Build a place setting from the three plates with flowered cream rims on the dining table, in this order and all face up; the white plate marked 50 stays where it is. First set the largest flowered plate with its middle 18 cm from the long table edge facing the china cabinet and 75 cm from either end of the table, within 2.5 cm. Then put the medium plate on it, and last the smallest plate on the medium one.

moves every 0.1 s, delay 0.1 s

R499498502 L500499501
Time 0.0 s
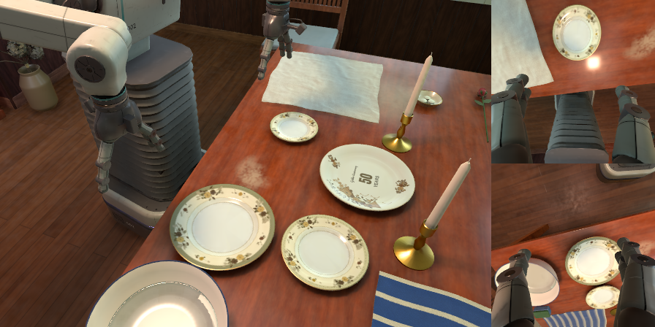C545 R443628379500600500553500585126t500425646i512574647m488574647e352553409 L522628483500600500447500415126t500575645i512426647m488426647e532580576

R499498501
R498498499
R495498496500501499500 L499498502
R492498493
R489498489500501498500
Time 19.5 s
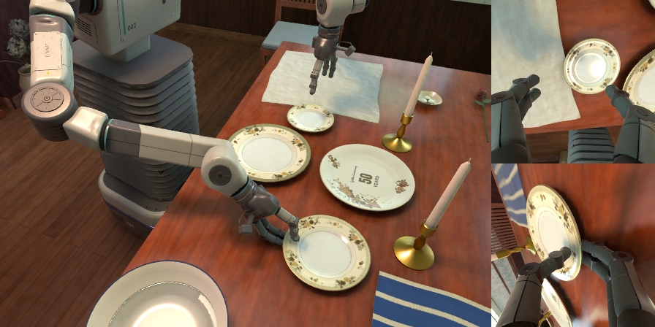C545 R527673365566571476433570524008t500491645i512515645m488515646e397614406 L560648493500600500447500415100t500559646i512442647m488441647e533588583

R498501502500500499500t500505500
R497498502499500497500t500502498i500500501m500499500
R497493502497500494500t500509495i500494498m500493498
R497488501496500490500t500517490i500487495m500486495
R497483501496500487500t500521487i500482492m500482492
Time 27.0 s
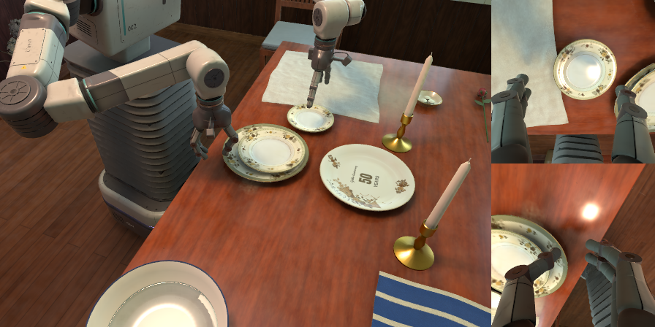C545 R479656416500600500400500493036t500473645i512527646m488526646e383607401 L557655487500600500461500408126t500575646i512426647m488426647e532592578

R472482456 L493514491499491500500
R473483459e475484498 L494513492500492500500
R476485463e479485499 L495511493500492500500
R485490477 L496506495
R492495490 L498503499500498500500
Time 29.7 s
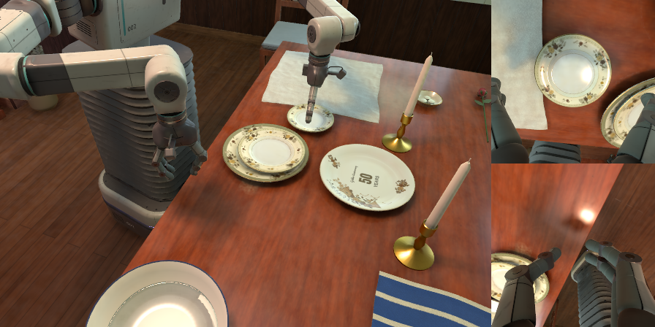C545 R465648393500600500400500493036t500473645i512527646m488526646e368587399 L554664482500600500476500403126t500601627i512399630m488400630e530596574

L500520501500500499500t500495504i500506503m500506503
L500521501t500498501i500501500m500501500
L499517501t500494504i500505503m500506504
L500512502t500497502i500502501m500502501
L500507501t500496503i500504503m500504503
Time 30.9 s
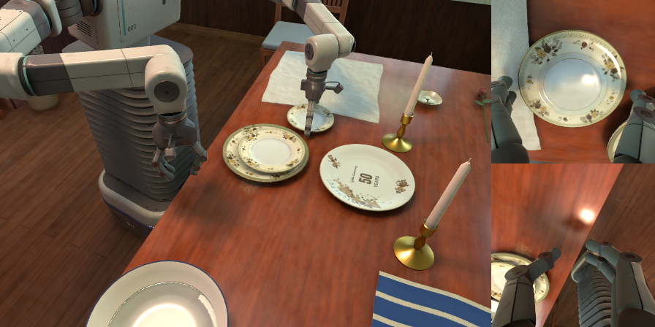C545 R465648393500600500400500493036t500473645i512527646m488526646e368587399 L554675482501600500476500403126t500590636i512411637m488410636e529601572

Lt500489507i500512507m500511508
Lt500501499i500501500
Lt500497501i500504501m500499499
Lt500491504i500508503m500503500
Lt500485506i500511504m500505501
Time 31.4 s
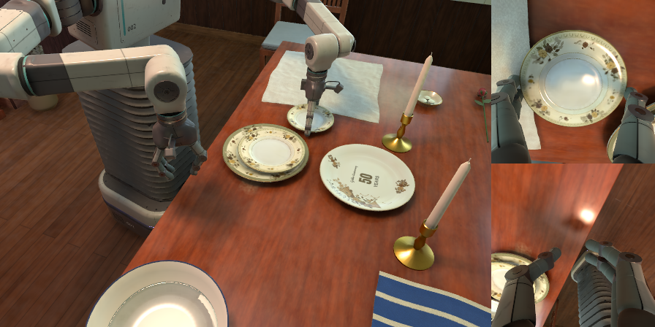C545 R465648393500600500400500493036t500473645i512527646m488526646e368587399 L554675482501600500476500403126t500584640i512418642m488417642e529601572

L499498502i500511505m500506502
L499496502t500486506i500512505m500507503
L500492502i500513506
L500485501m500508504
R499498501 L500479501
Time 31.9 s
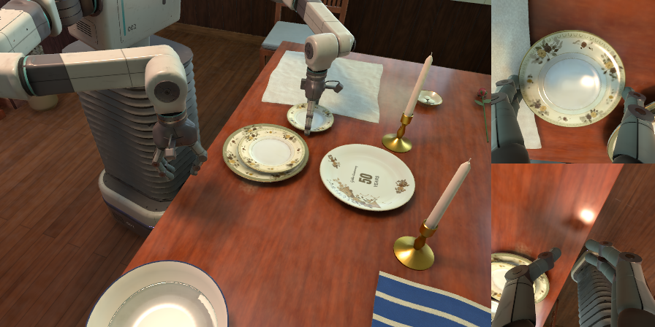C545 R465648393500600500400500493036t500473645i512527646m488526646e368587399 L554673482501600500476500403126t500581642i512418642m488418641e530599573

L499476501
L499476501
L499482501
L500488501
hold
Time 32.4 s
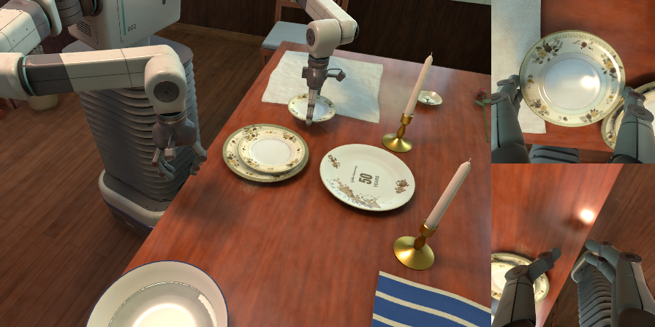C545 R465648393500600500400500493036t500473645i512527646m488526646e368587399 L554664482501600500476500403126t500581642i512418642m488418642e531596574

hold
L499498502
hold
L499498501
L496497497
L492496492
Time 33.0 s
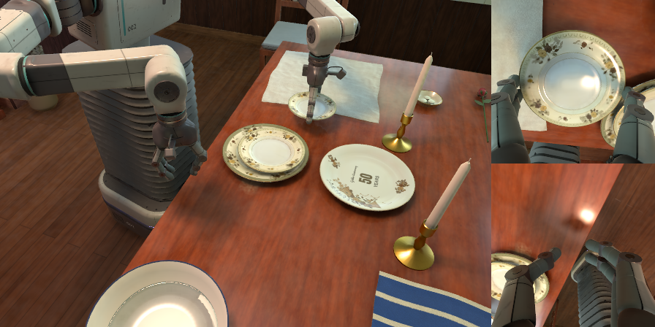C545 R465648393500600500400500493036t500473645i512527646m488526646e368587399 L554663482501600500476500403126t500581642i512418642m488418642e530595573

L484495483
L478496474
L470497465
L467498461
L465498460
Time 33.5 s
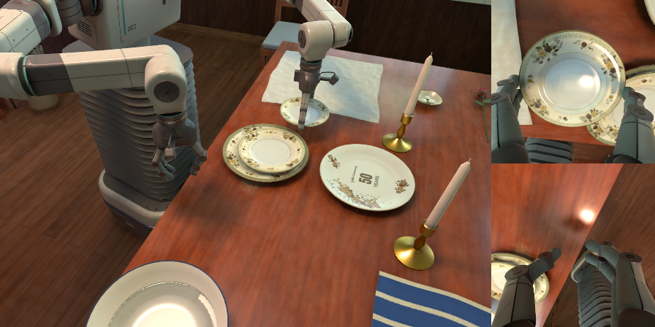C545 R465648393500600499400500493036t500473645i512527646m488526646e368587399 L544662469501600500476500403126t500581642i512418642m488418642e526595560

L465498460
L465498460
L465499460
L469503465
L472508469
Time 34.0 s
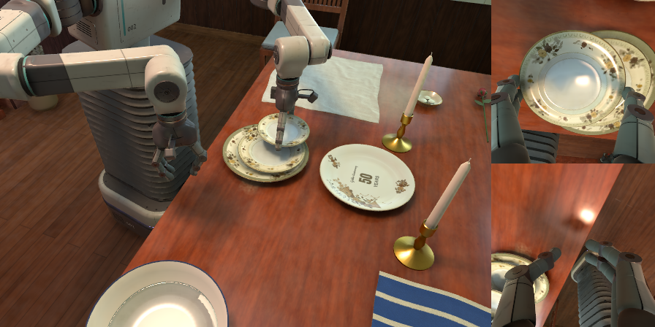C545 R465648393500600500400500493036t500473645i512527646m488526646e368587399 L526663447500600500476500403126t500581642i512418642m488418642e513596539

L482512480
L492512492
L499510500
L500506502
L499502502
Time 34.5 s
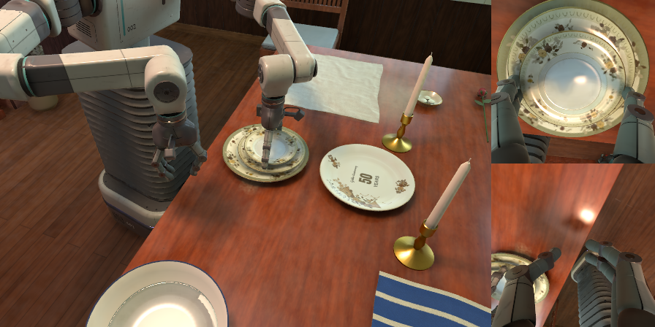C545 R465648393500600499400500493036t500473645i512527646m488526646e368587399 L520669439501600500477500403126t500582642i512418642m488418642e507598533

hold
hold
hold
L500500502t500491504i500510504m500505502
Lt500497502i500503502m500502501
Lt500501500i500499500m500499500
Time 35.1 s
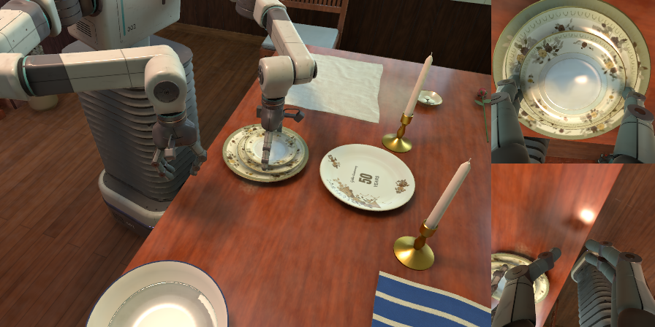C545 R465648393500600500400500493036t500473645i512527646m488526646e368587399 L520670439501600499476499403126t500583641i512418642m488418642e507598533

Lt500501499i500498499m500498499
Lt500502498i500498498m500498498
Lt500502498i500497498m500497498
Lt500507495i500493495m500494495
Lt500509494i500492494m500494496
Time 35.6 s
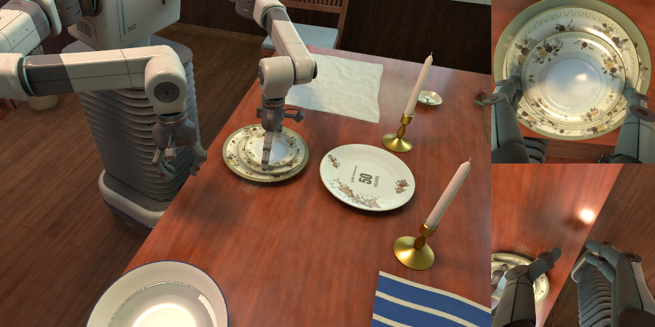C545 R465648393500600500400500493036t500473645i512527646m488526646e368587399 L520670439501600499476500403126t500586639i512415640m488414639e507598532

Lt500507495i500492494m500496497
Lt500503498i500497497
L499497502t500499500i500500499
L499495502t500499501i500502501
L499493502i500501501
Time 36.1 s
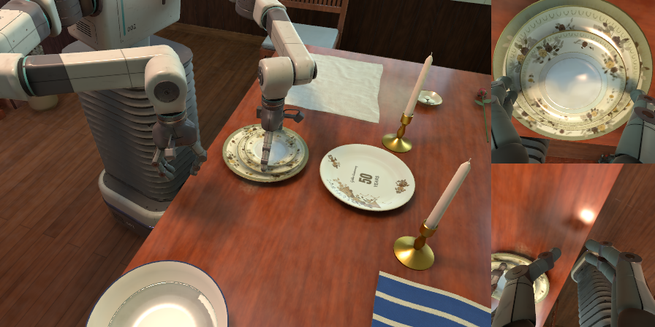C545 R465648393500600500400500493036t500473645i512527646m488526646e368587399 L520670439501600500476500403126t500591635i512409635m488410636e507598533

L499488502
L500482503
L500477507
L501473512
L501468519
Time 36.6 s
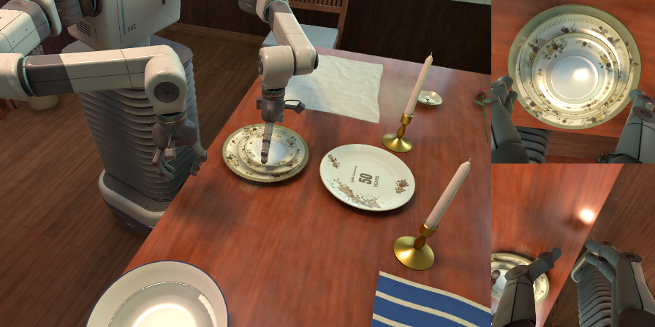C545 R465648393500600500400500493036t500473645i512527646m488526646e368587399 L520661441501600500476500403126t500591635i512410636m488410636e511594536

L502464525
L502460529
L502461530
L502465527
L501471521
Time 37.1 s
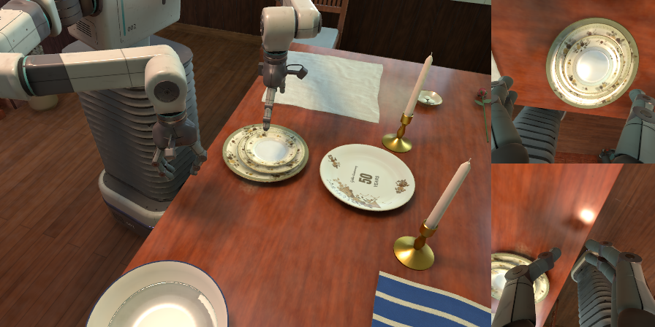C545 R465648393500600500400500493036t500473645i512527646m488526646e368587399 L521642455501600499476499403126t500591635i512410636m488410636e522587549

L500479516
L500487510
L500493506
hold
hold
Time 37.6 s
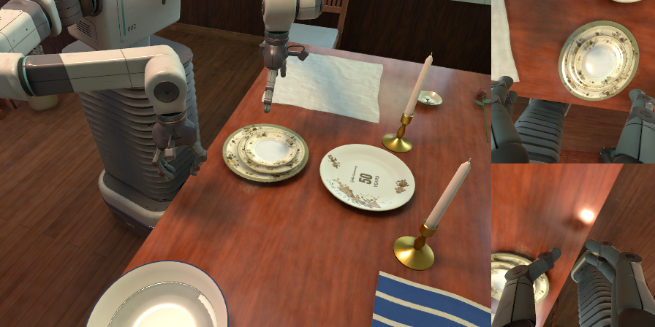C545 R465648393500600500400500493036t500473645i512527646m488526646e368587399 L521636459501600500476500403126t500591635i512410636m488410636e524584553

L500499501
hold
hold
hold
hold
